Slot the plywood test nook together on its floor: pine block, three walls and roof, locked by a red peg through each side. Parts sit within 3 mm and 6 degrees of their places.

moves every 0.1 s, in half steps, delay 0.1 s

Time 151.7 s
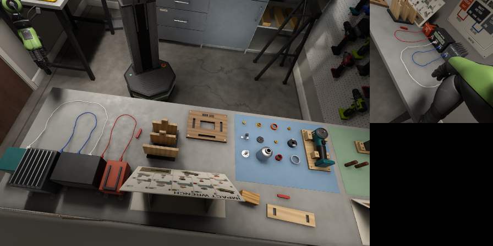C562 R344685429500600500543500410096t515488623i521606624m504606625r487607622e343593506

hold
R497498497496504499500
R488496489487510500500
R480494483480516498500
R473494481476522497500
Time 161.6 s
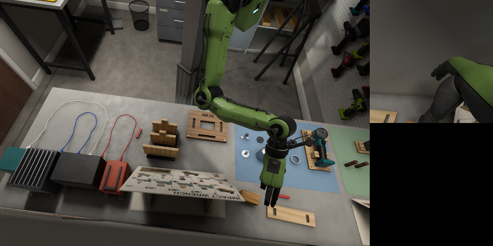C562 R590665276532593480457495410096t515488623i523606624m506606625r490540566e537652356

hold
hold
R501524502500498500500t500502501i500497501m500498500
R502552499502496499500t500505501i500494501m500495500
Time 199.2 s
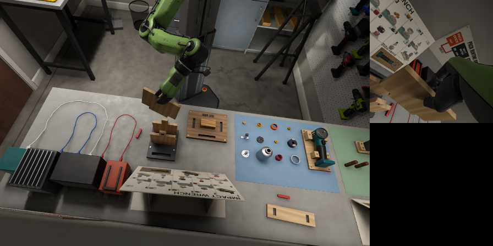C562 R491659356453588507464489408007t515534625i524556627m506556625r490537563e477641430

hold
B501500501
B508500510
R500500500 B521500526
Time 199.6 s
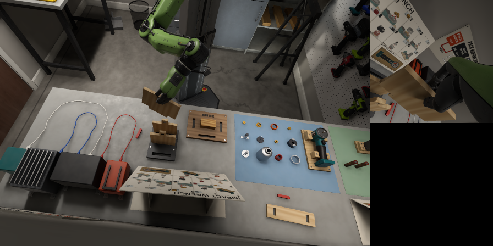C562 R491659356454588508463489408007t515534625i524556627m506556625r490537563e478641430

R504502494 B536502549
B547504569
B553505576
R511500496 B553505573
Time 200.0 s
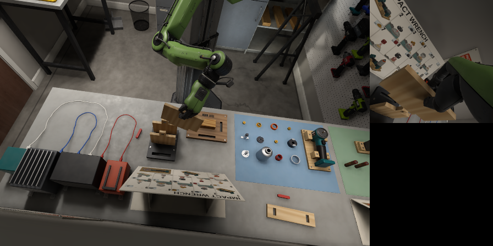C562 R520659337453588502475489404007t515534625i524556627m506556625r490537563e494641412

B548504566
B538504552
R492494509 B524503534
hold
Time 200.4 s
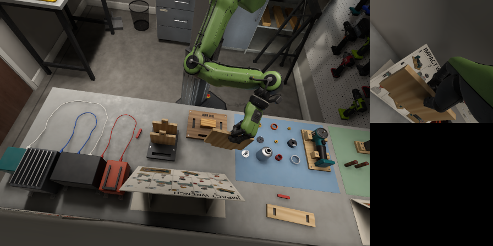C562 R562659318453588494492489401007t515534625i524556627m506556625r490537562e524641387

R491498505
R489496506
hold
hold
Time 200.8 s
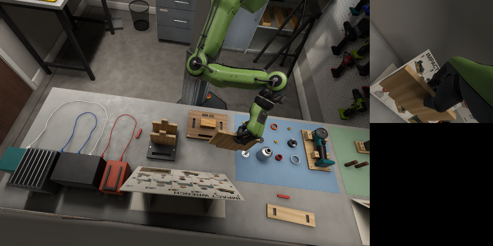C562 R563659318453588494493489401007t515534625i524556627m506556625r490537563e528641384

hold
hold
hold
hold
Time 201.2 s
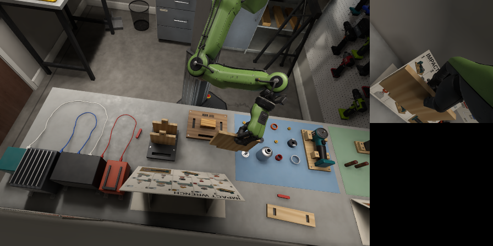C562 R563659318453588494492489401007t515534625i524556627m506556625r490537563e528641384

hold
R495518516500502500500 B500500500
R488540533500504500500
R478558549499506498500
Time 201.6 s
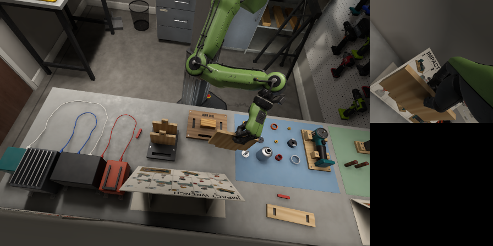C562 R562662320453588494491489401007t515534625i524556627m506556625r490537563e527641385

R473568559499506496500
R470574564498506494500
R471576566500502494500
R473578565499498492500
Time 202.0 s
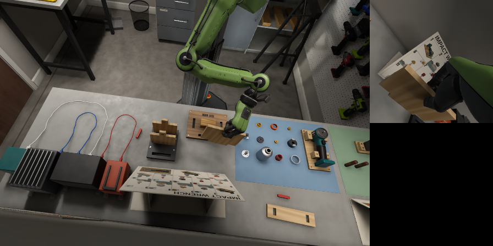C562 R556676332455589495487488402007t515534625i524556627m506556625r490537563e517643393

R472576564501496489500
R475572559505496488500
R477568552507496489500
R483562539507496489500
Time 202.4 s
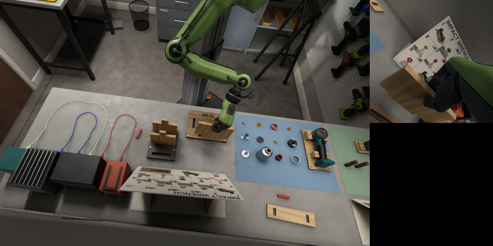C562 R551692345462592495489490401007t515534625i524556627m506556625r490537563e505641402

R490550526506496492500
R497536516504498494500
R499524509505500496500
R501514504
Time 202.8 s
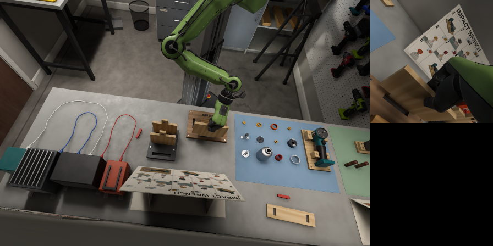C562 R549702350467594498491494401007t515534625i524556627m506556625r490537563e501640408

R501508502
hold
R501500502
hold
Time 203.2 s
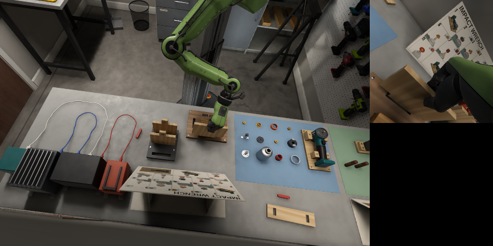C562 R549703350468595499491496401007t515534625i524556627m506556625r490537563e501642409

hold
R501500502499498498500
R503502501
R503504501
R500506500
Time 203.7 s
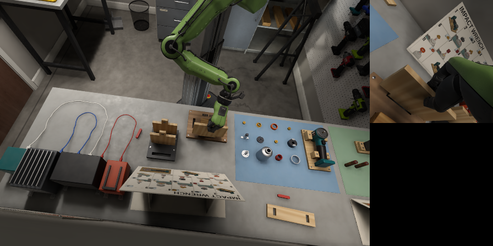C562 R549704350469595498492495400007t515534625i524556627m506556625r490537563e501641409

R500506500502500499500
R500508500
R500510500
R500510500502500499500
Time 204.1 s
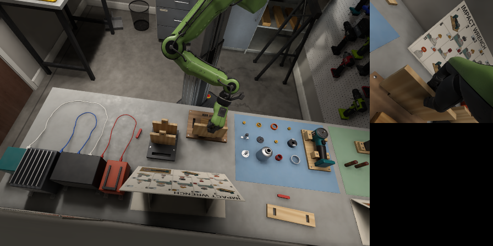C562 R549705350469595499492496400007t515534625i524556627m506556625r490537563e501642410

R502510499
R501512497502500499500
R499512498
R500510500502500499500
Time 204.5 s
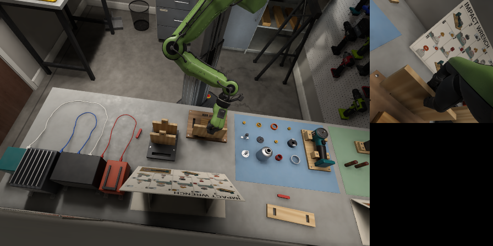C562 R549708350469595500492498400007t515534625i524556627m506556625r490537563e502644411

R500506500
hold
hold
R500502500t501510497i499495498m500496498r500499501
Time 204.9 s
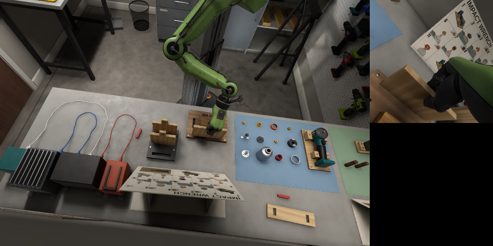C562 R549709350470595501492498400007t515534625i524556627m506556625r490537563e503644411

R500504500t500501500i500499500m500499500r500501500
R500502500t500499500i500502500m500502500r500501500
Rt500498500i499503500m500503500
Rt500497500i500507501m500504500r500499500
R498496501t501493500i501512499m500507500r500500501
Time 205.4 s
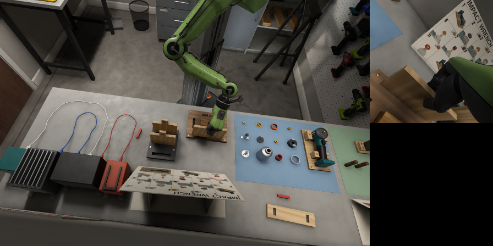C562 R549709350470595501492499400011t515531625i524556627m506558625r490537563e503645411

R501480502496500501500t501486499i501520498m500514500r500502502
R501464502494500502500t500486499i499518497m500516500r500503502
R503454501493500504500t500492500i499511499r500502502
R502452499493502504500t500498500
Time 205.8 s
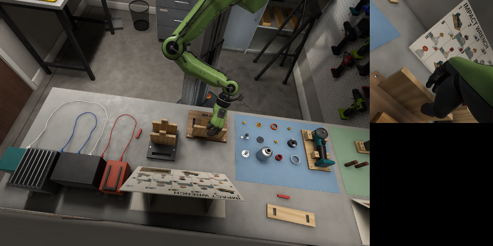C562 R549706350469595499492496400039t515519625i524574626m506571626r490539564e501642410

R500458500493502504500
R501466502495502504500
R501480502
hold
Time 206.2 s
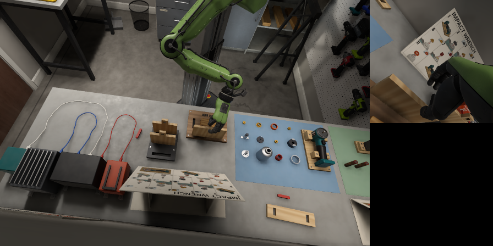C562 R548697350466594495491491401045t515517625i524578626m506577626r490540566e500638406

Ri500499500
hold
B500500501
B500500507
B500500519
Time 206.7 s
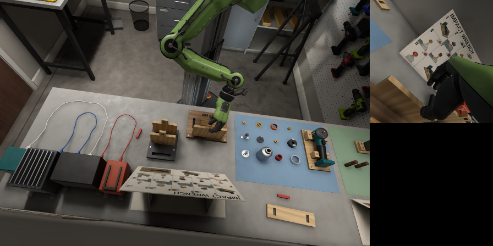C562 R549696350466594495491491401045t515517625i524577626m506577626r490540566e500638406

B500500535
R504500499 B500500548
B500500559
B500500567
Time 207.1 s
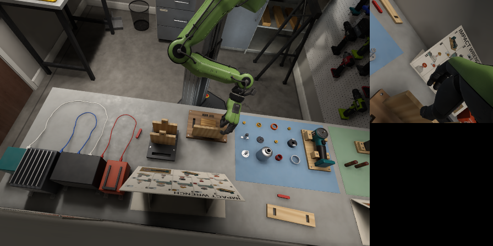C562 R564696348467594491502491400045t515517625i524577626m506577626r490540566e507638400

R503498501 B500500573
R501498502500498500500 B500500575
B500500576
R500500500 B500500574
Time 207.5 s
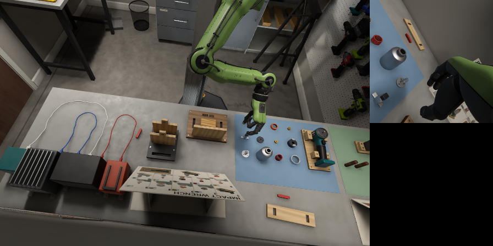C562 R594696349469594484524491403045t515517625i524577626m506577626r490540566e527638388

B499500569
B499500560
B500500550
B500500538
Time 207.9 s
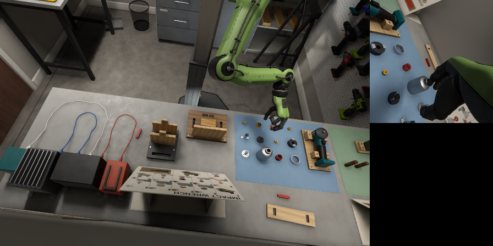C562 R621696356473594478542491410045t515517625i524577626m506577626r490540566e548638381

R498500501 B500500524
B499500510
R496500499500502500500 B492500501
B479500499
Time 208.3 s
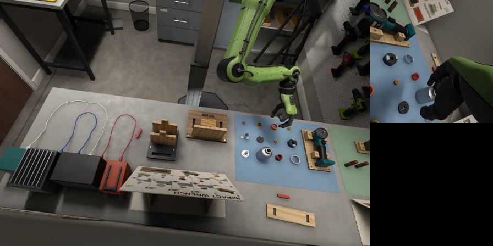C562 R629696359474594476547491412045t515517625i524577626m506577626r490540566e557638379

B464500500
B452500502
B443500502
B439500502
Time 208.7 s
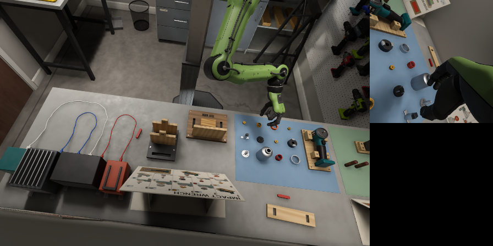C562 R612696361474594477546491412045t515517625i524577626m506577626r490540566e543638381

B439500502
B444500502
B452500501
B465500501
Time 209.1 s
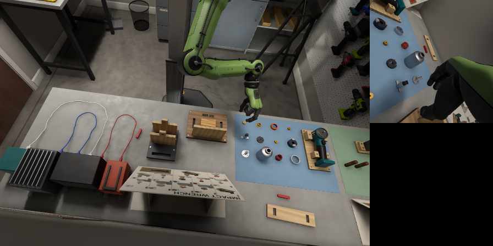C562 R587696366474594477547491412045t515517625i524577626m506577626r490540566e519638385

B479500500
B493500498
B500500488
B502500473
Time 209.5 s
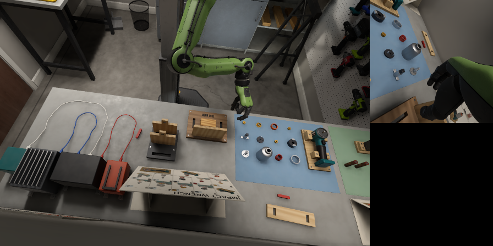C562 R580696367475594477547491412045t515517625i524577626m506577626r490540566e509638387

B500500457
R490498501 B500500445
R490498501 B499500436
B500500429
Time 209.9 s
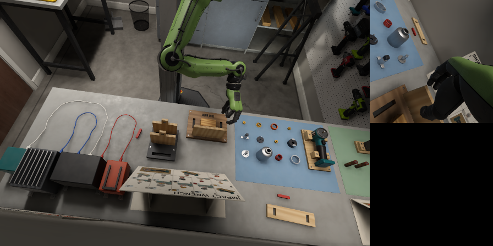C562 R563696361471594480535491407045t515517625i524577626m506577626r490540566e498638389

R502500499 B500500425
R502500499 B500500425
B500500427
R498498501500500500500 B500500433
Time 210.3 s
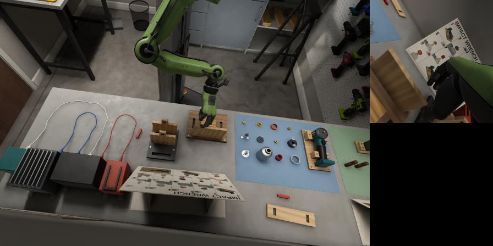C562 R533696356468594487514491401045t515517625i524577626m506577626r490540566e475637397

B500500441
B500500453
B501500466
R504500499 B500500481
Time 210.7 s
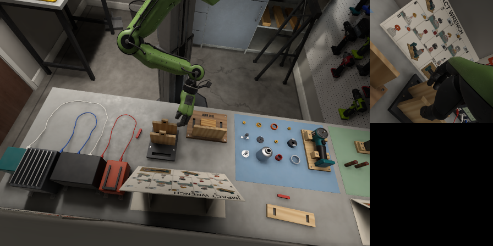C562 R510696356466594492498491400045t515517625i524577626m506577626r490540566e459637408

R504500499
hold
hold
R489494499501502508500 B500500500
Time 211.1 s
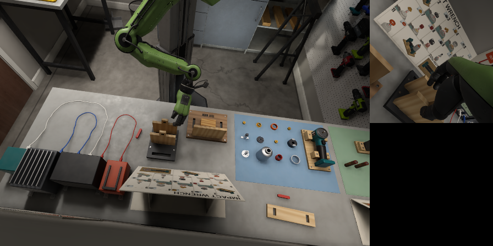C562 R507696356466594493496491401045t515517625i524577626m506577626r490540566e456638410

R477488495501504516500
R470484493504506524500
R468484491507508527500
R468488493509508527500
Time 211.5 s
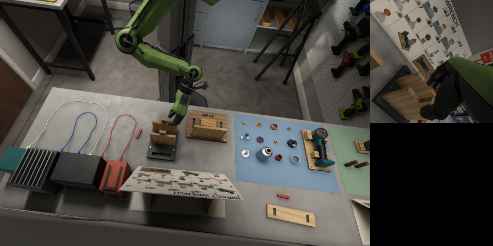C562 R502693356454589496493492401045t515517625i524577626m506577626r490540566e457638409

R471492495510506524500
R473502494510504518500
R478510497508502512500
R487508498
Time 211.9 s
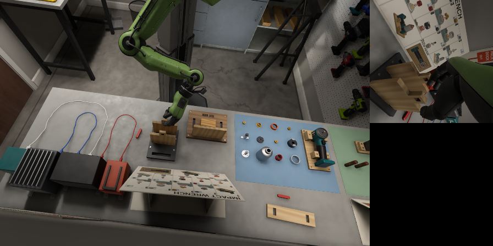C562 R496693355441581504490498401045t515517625i524577626m506577626r490540566e460640408

hold
hold
hold
R498512501499500496500t500505500i500494500m500494500
R498526501500500494500
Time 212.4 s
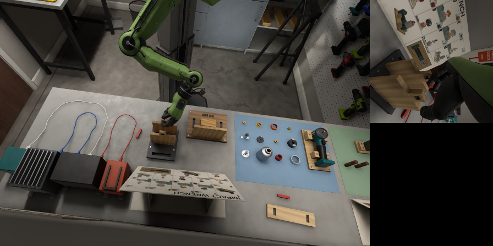C562 R495693354440580505490499400045t515517625i524576626m506577626r490540566e460640408

R498536501501500491500t500505500i500493500m500494500
R498536501501500489500t500505500i500493500m500494500
R498536501499500490500i500493500m500494500
R498534501499500490500t500505500i500493500m500494500
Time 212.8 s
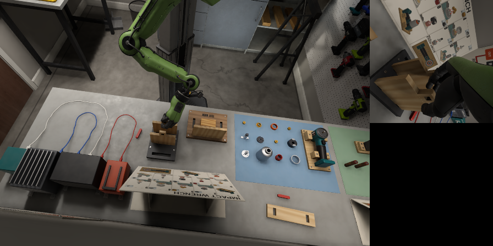C562 R494701354445584505490500401029t515524625i524567626m506568626r490540566e459641410

R500530500499500492500t500505500i500493500m500494500
R500524500500500494500t500505500i500493500m500494500
R501514502501500496500t500505500i500493500m500494500
R501506502t500505499i500493499m500494499
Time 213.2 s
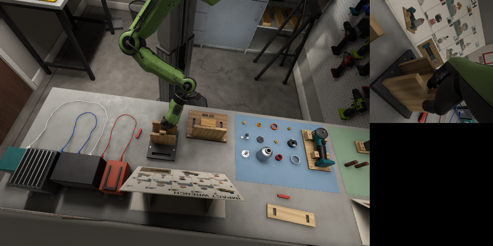C562 R494707354450587505490500401015t516529625i524559626m506561626r490540565e459642412

Rt499505500i500497499m500494500
Rt499505500m500494500
Rt500503499i499495498m500499499
Rt501509497i498491498m500496497r500501500
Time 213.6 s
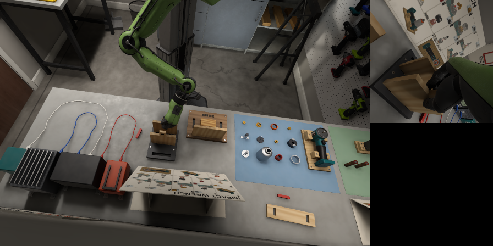C562 R494707354451587505490500401009t515533625i524557626m506556627r490539564e458642412

Rt502515494i498489496m500493495r500501498
Rt502516494i498489496m500492496r500500497
Rt502518494i497488496m499492496r500500497
Rm499493497r500500497
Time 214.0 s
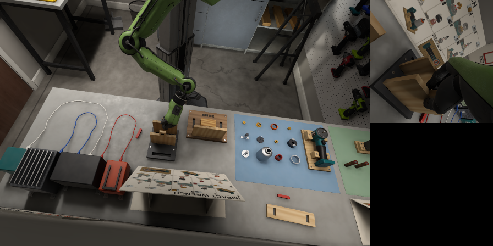C562 R494707354451587505490500401007t515533624i524555626m507555625r490540562e458642413

Rr500500497
Ri498489496r500501497
hold
hold
Ri498493497r500499502
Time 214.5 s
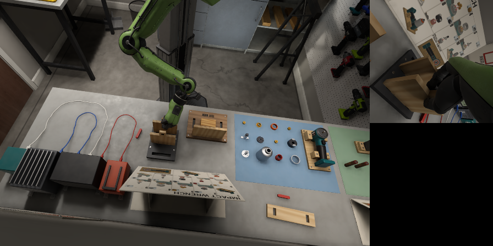C562 R494707354451587505490500401007t515533624i524555626m506555625r490541558e458642413

hold
hold
Rt503517494r500499502
hold
Rr500498501
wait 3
R503484503499502503500
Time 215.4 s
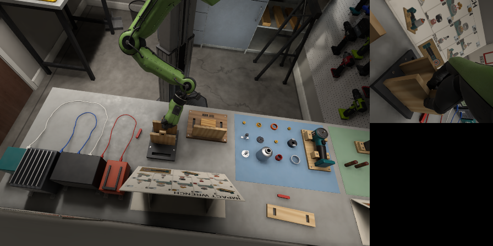C562 R494707354451587505490500400007t515533624i524555626m506555625r490538561e458642413

R506466504497500503500
R506452504494496506500
R506442506494490508500
R514428510493482511500
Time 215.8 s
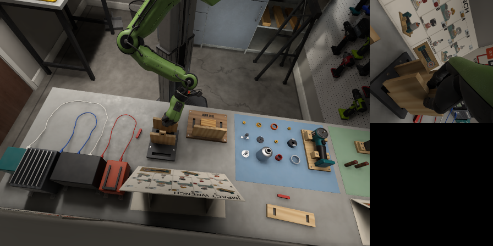C562 R495700355448585502492497400007t516534624i524556626m506555625r490538561e457640411

R523418514493472511500
R533426517497466509500
R538442519501464508500
R540458521502464508500
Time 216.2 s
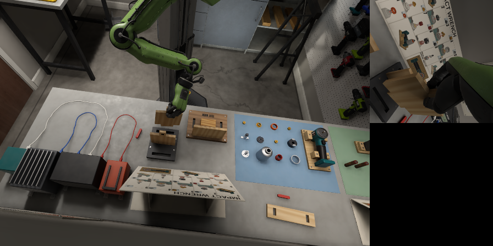C562 R500684357444581487513493401007t516534624i524556626m506555625r490538561e453629405

R540468521504464505500
R540478521505468503500
R538486519506472500500
R532492515504478501500
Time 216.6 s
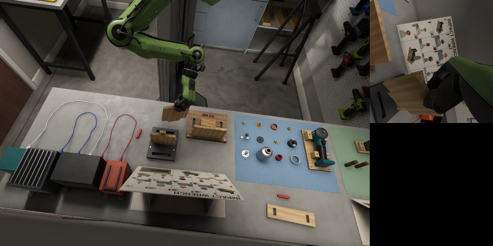C562 R508678361446580476537497407007t516534624i524556626m506555625r490538561e453624401

R525494511504482501500
R513496506502490499500
hold
R501500502
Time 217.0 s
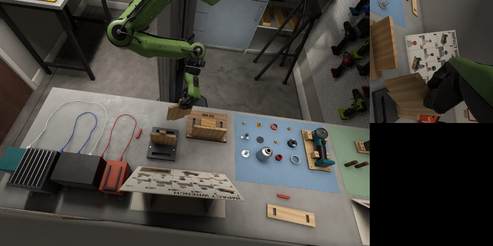C562 R513677363448581471547499412007t516534624i524556626m506555625r490538561e453624401

hold
hold
B500500504
B500500510
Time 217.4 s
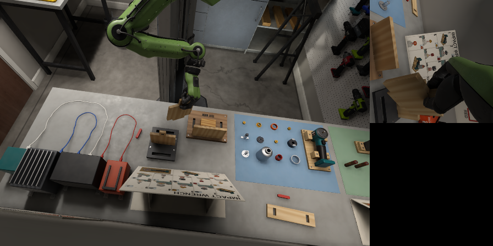C562 R513677363449581471547499412007t516534624i524556626m506555625r490538561e452624401

B500500511
hold
hold
hold
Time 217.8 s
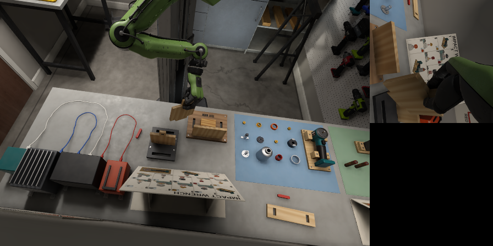C562 R516677362449581470549499413007t516534624i524556626m506555625r490538561e455624400

R507500502500490500500
R517500501503480501500
R527502504503470501500
R532504507505464503500
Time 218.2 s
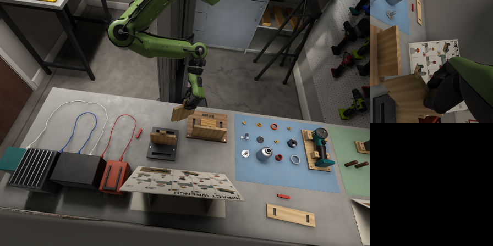C562 R518677362452581466557500418007t516534624i524556626m506555625r490538561e454622399

R533504510505462503500
R534506514505462503500
R536506520507460502500
R535508524507460502500
